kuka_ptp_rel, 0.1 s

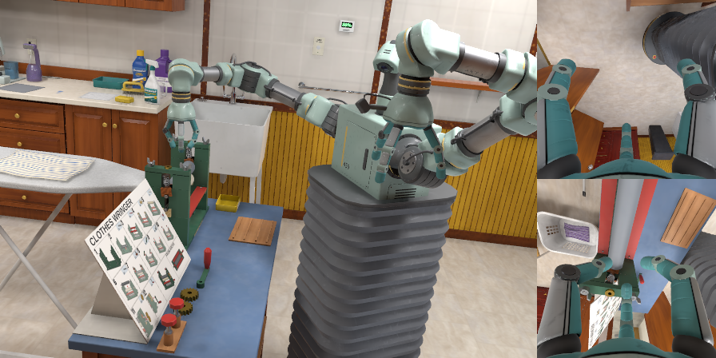R joints 115 54 -110 80 -113 116 30, 520 -409 327, -3 1 -100, -72 70 3, 47, tips 0 -31 146, 27 16 147, -27 16 146. L joints 14 130 13 108 -87 125 -112, 271 408 528, 0 0 -100, 0 -100 0, 142, tips 0 82 147, 71 -41 147, -71 -41 147. Torso joints 426. Base. Camera 898 1199 840, -38 -86 -35, -92 37 9

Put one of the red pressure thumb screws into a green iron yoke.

R: PTP_REL {A1 -0.93, A2 -2.63, A3 1.46, A4 0.94, A5 0.29, A6 -0.36, A7 4.32}
